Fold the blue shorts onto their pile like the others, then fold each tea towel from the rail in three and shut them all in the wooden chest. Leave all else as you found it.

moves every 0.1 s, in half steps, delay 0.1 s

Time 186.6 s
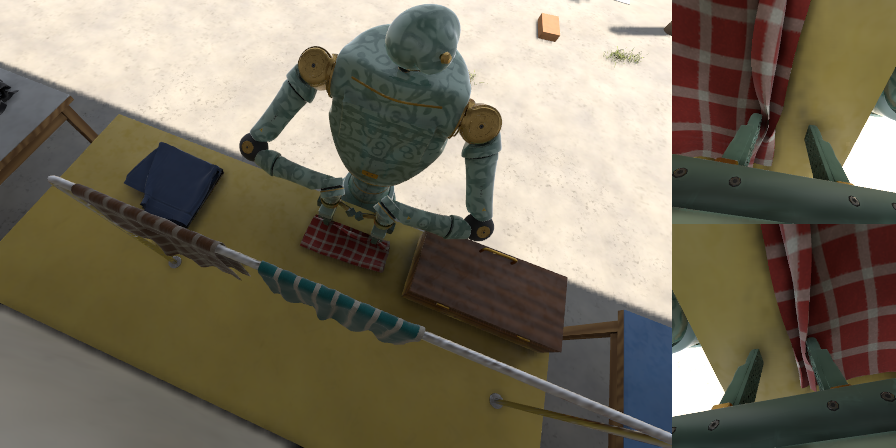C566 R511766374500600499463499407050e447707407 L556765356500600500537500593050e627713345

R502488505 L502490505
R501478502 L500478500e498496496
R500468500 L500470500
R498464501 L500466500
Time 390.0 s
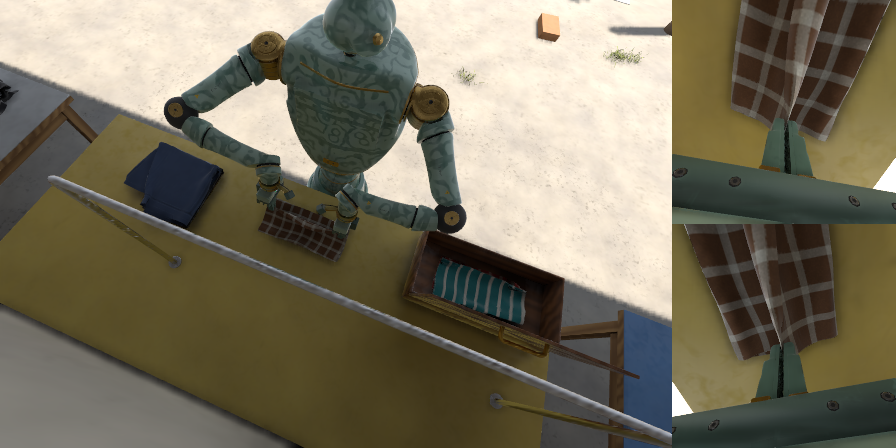C566 R458757377494598483464482408002e399680414 L522756352494598483535518592002e594691341

R511532524496500502500 L511530524
R507524516496500502500 L507524516496500502500
R505516511 L503518512
R502508505 L501508506
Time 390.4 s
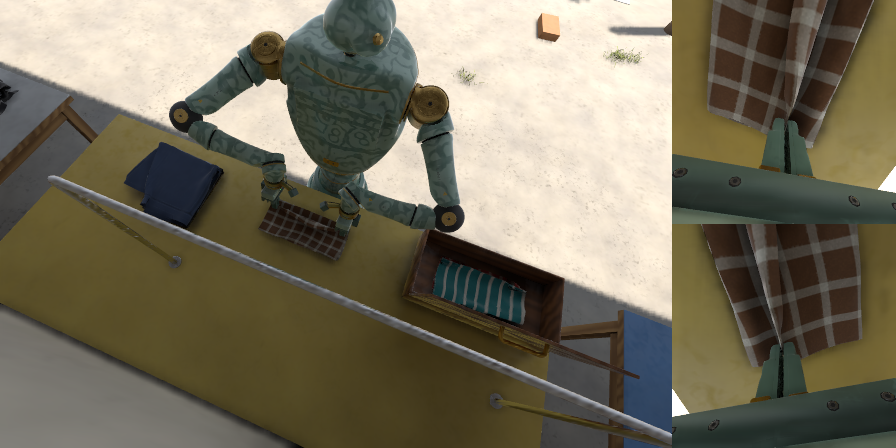C566 R459763382492598481465480409002e400685416 L524762356493598481535521591002e596696344

L502502504
R501500502
hold
L500500500
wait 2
R502502505502500499500 L502502505502500499500
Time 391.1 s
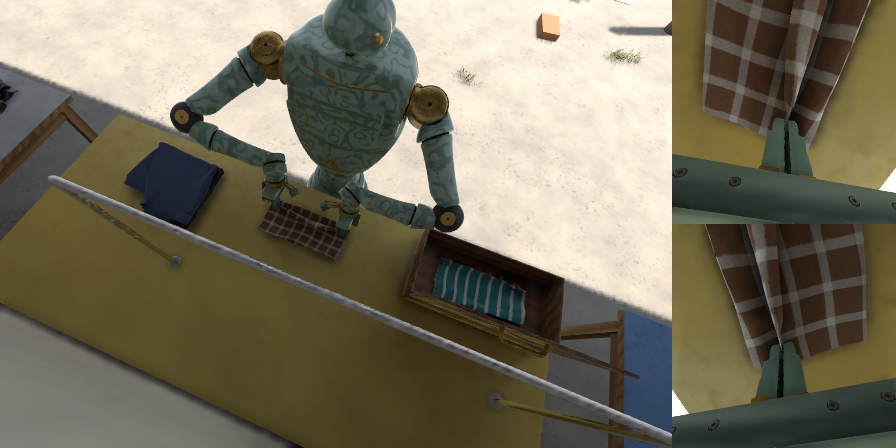C566 R459764382492598481465479409002e400686416 L524763356493598481535521591002e596696345

R506504513505500498510 L505504511505500498510
R505504517509500496507 L505504515509500496506
R505502517509500496514 L505502517510500498517
R505500515509500496500 L505500515510500498500
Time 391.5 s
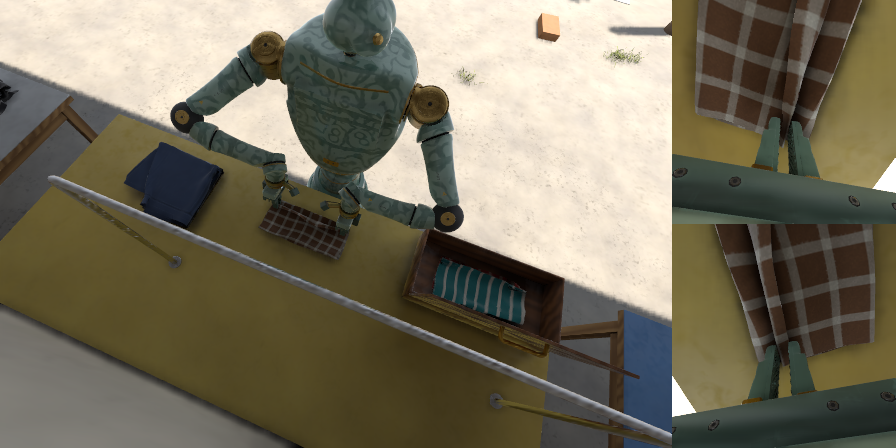C566 R460765384494599484464483408011e400686416 L525764358494599484535517592007e595697345

R507500516510498498524 L507500516509500496529
R507500516510500498500 L507498516509500496500
R507500516509500496503 L508500518509500496503
R506500519509500496500 L506500519509500496500
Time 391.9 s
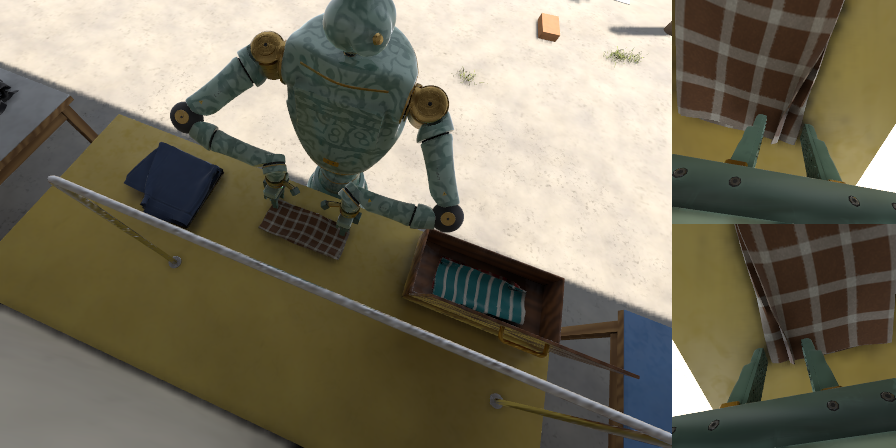C566 R462765388496600491464490407040e400686416 L526764361497600491536510593040e596696345

R507500521509500496503 L507500521509500496503
R507500521509500496500 L507500521509500496500
R509500520507500497500 L509500520508500499500
R506500513506500499500 L506500513506500499500
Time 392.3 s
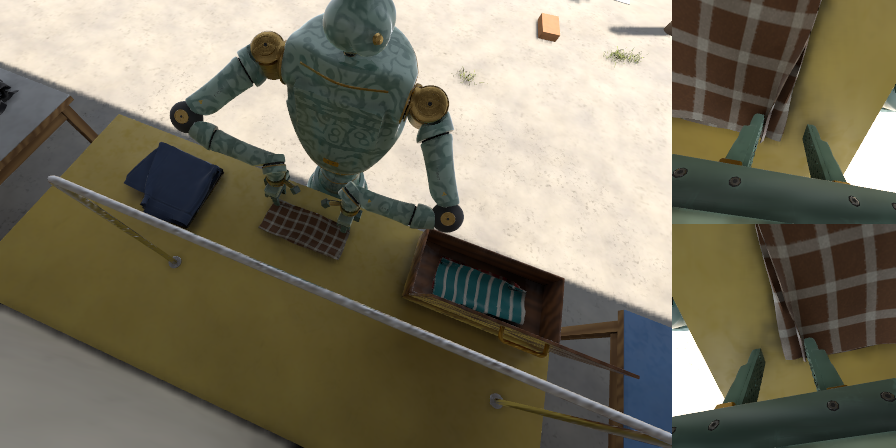C566 R463765392499600498464498407046e400686416 L527764366499600498536503593046e595696344

hold
R501500502500500500500
hold
hold
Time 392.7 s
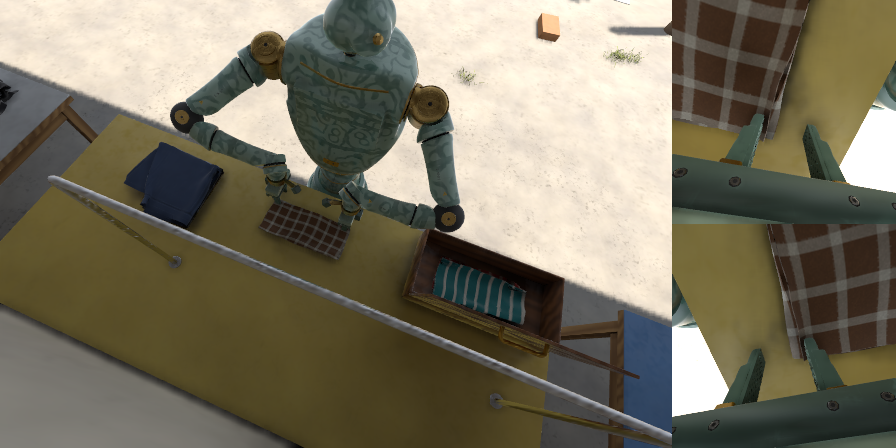C566 R464765393500600500464500407046e400686416 L528764367500600500536500593046e596696345

hold
R500492500 L500494500
R500486500500500500503 L500488500497500499503
R501478497498500501500 L498480501
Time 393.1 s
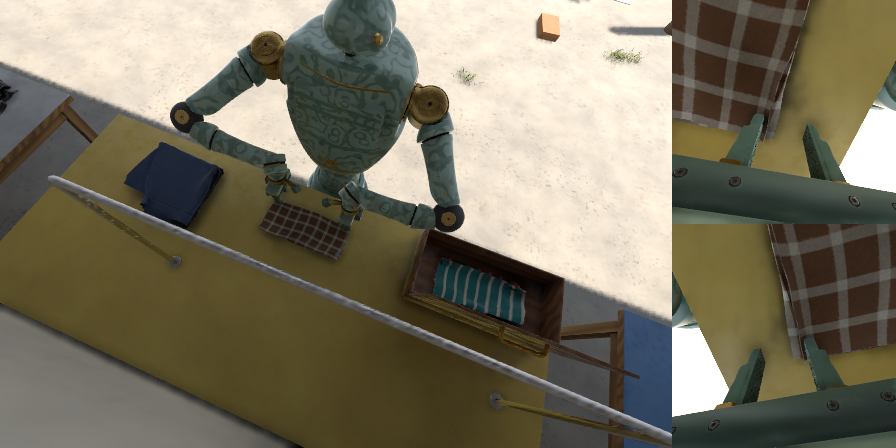C566 R464765393500600500464500407046e400686416 L528764367500600500536500593046e596696345

R503474497496500502505 L494476501498500501505
R503474492496500502500 L488476499496500502500
R505478487495500502504 L485478496495500502505
R506482480495500502500 L478482490495500502500
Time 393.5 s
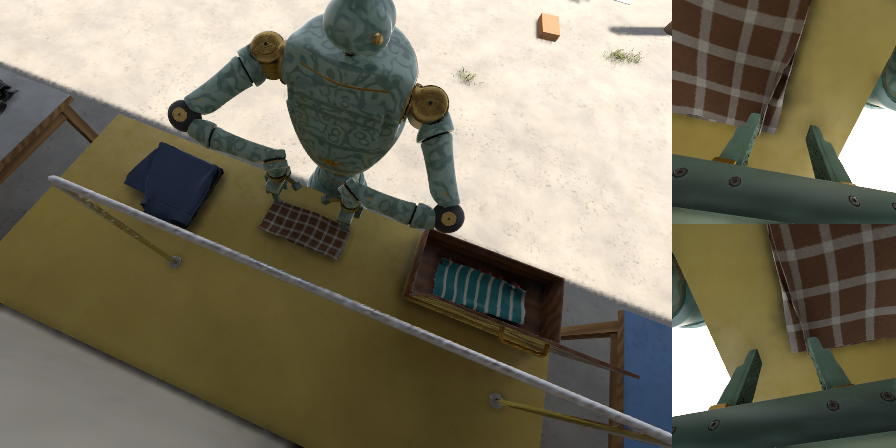C566 R464760392499600498464498407054e399683415 L527759367499600498536502593053e594694343

R508488474495500502500 L476488485495500502500
R507492475496500502500 L476494486495500502500
R504496481496500502500 L483496490
L491498495
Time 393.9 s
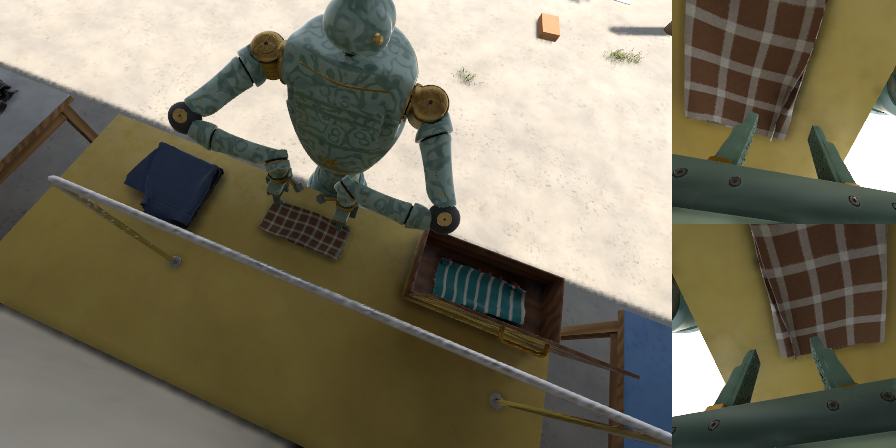C566 R465757388498600495464494407058e401682411 L523757365498600495536506593058e590693342

R501500497
hold
hold
R501504502 L501504502
R501510502 L500508500
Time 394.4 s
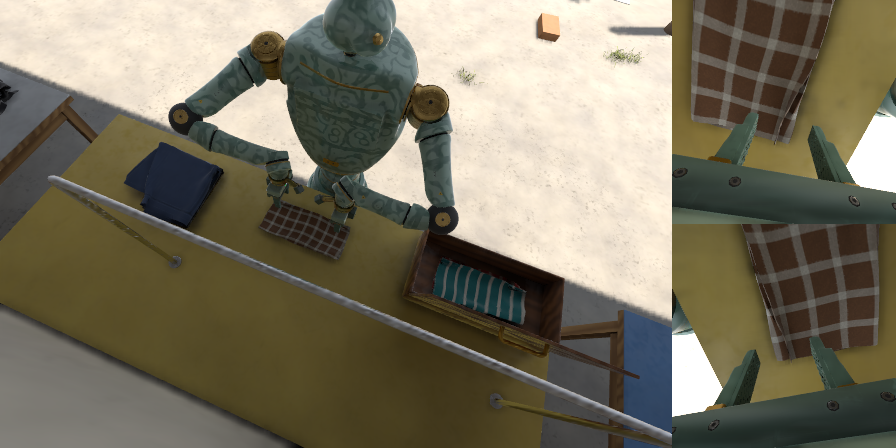C566 R466757386497600493464493407058e402682410 L521756364497600494536507593058e590693341

R500516500 L502516499
R499522498 L502522499
R497526499 L503526501
R498530501 L500528500
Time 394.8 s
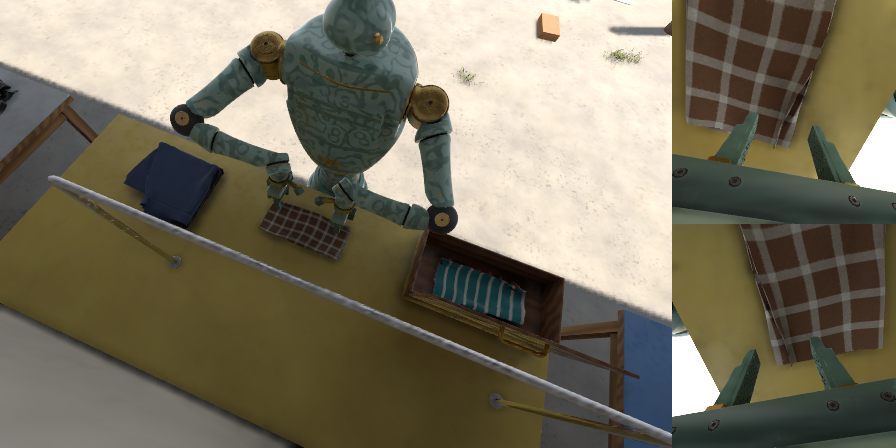C566 R466760386497600494464493407058e402684411 L521760363498600494536507593058e590695342

R500528500 L500528500
R500524500 L502524499
R499518498 L502516499
R500512500 L502512499
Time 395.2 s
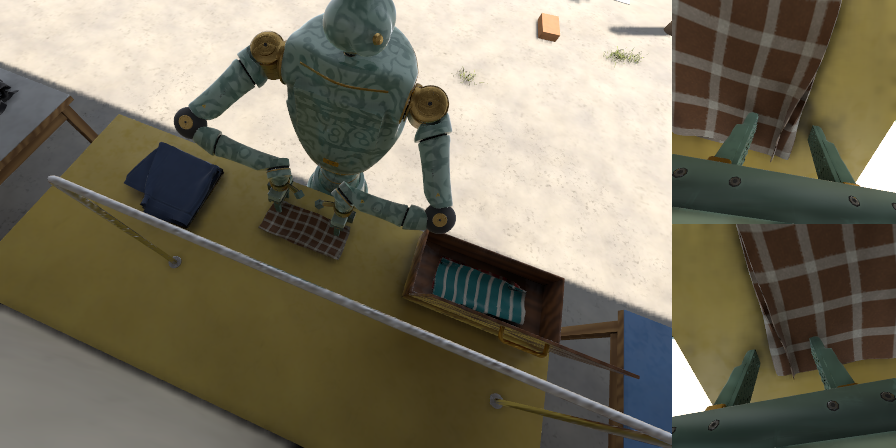C566 R465766386497600494464493407058e403687412 L521765363498600494536507593058e590698344

R501506502 L501506502
R500504500500500500503
R500504500500500500503 L500504500498500501503
L500504500498500501503
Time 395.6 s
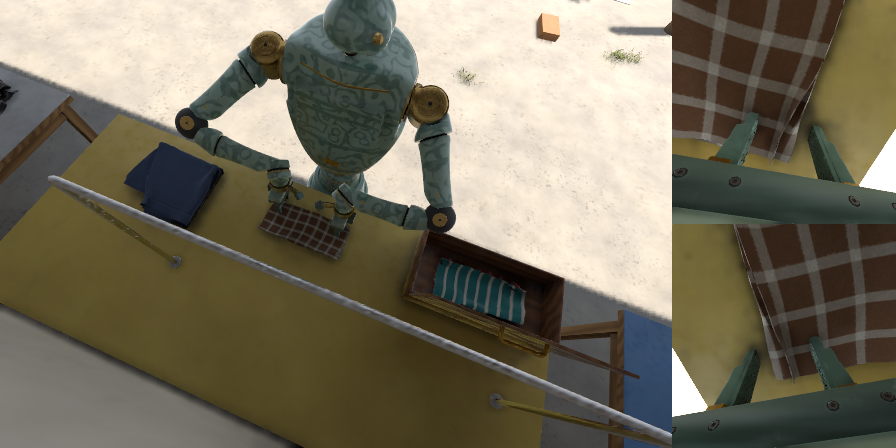C566 R465768386497600494464493407057e403688412 L521766363497600494536506593058e590698344

hold
hold
hold
hold
R501504502499500498494 L501504502499500498494
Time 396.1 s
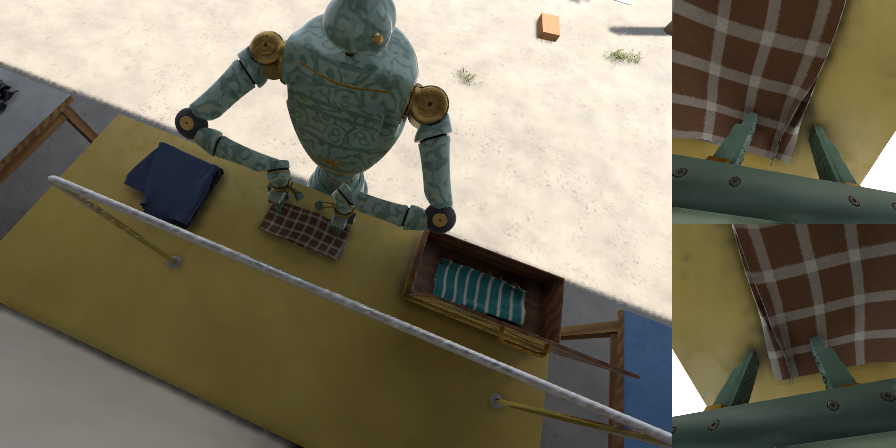C566 R465768386497600494464493407060e403688412 L521766363497600494536507593060e591698344

hold
R498502496 L498504496498500501500
hold
R498502496498500501494 L498504496498500501493
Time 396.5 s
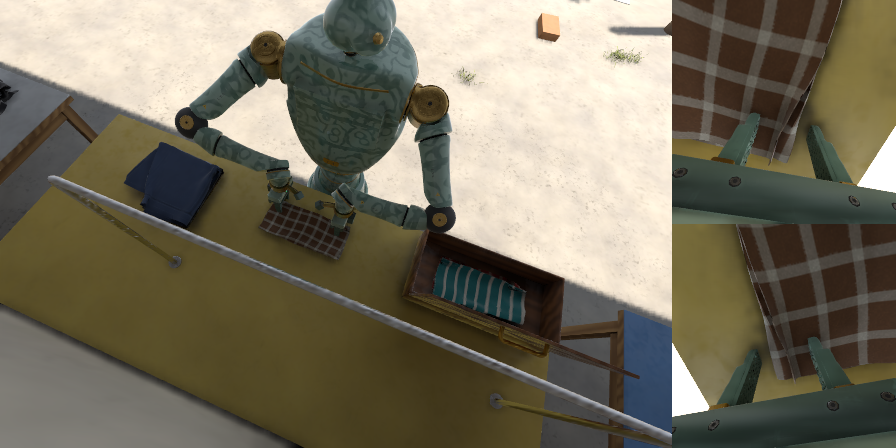C566 R465768386498600495464494407054e403688412 L522767364498600495536506593055e590698344

R498502495
hold
hold
R498502495496500502493 L499502492496498502493
hold
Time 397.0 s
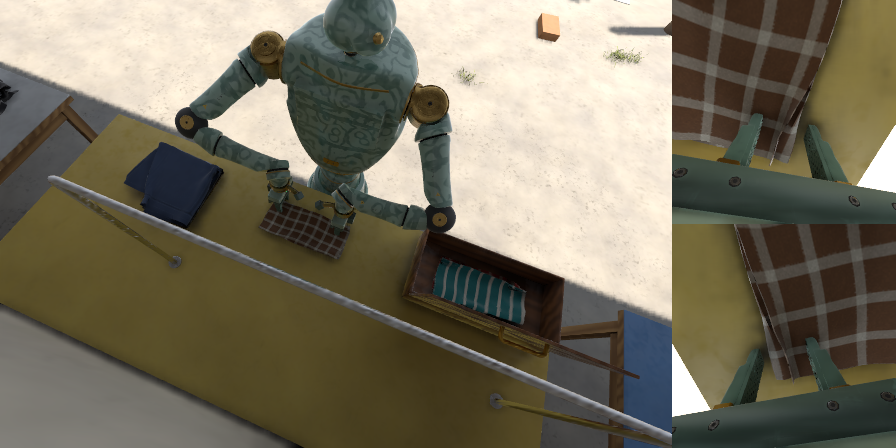C566 R465768386498600495464494407049e403688412 L522767364498600495537505593049e590698344

hold
hold
R498502495500500500492 L498504495497500499493
hold
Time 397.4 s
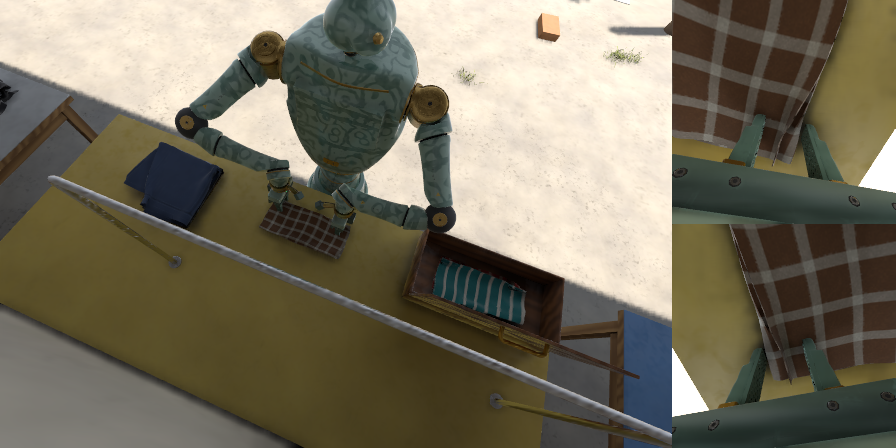C566 R465768386497600494465493407034e403688412 L522767363497600494536506593036e591698344

L498502495
hold
R500502496498500501494 L498502495498498501492
hold
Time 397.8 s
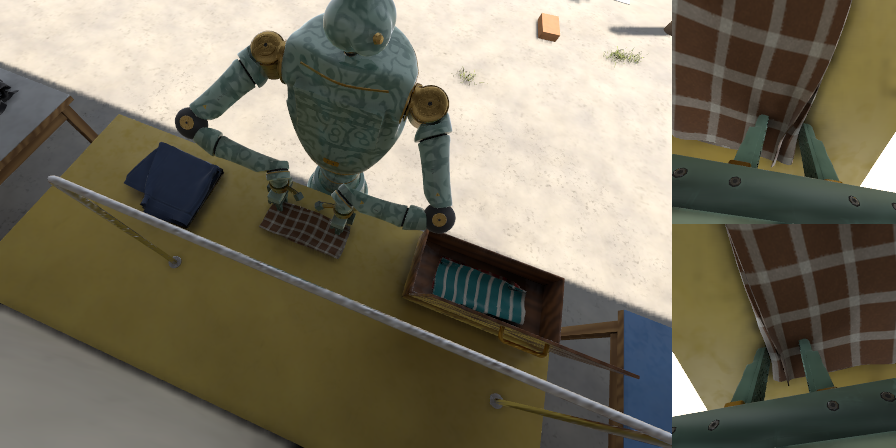C566 R465768385497600494465494407029e403688412 L521767363498600494536507593028e590698344

L499502498
hold
R499502498500500500494 L499502498500500500495
hold
